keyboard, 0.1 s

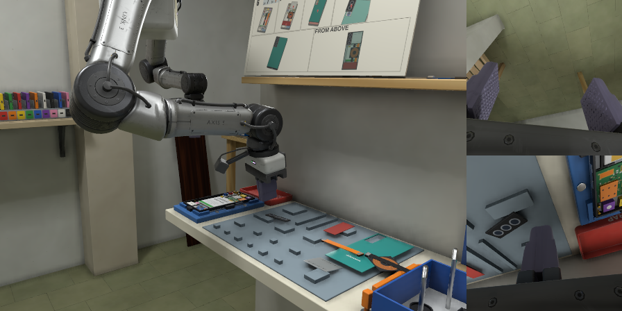R 82 266 838, 13 98 15, -45 -8 89, 0. L -138 199 1356, 0 100 0, -11 0 99, 94. Base. Camera 314, 0 21 98, 100 -1 0

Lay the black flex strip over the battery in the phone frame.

R> d13 s18 e4 j2 z21
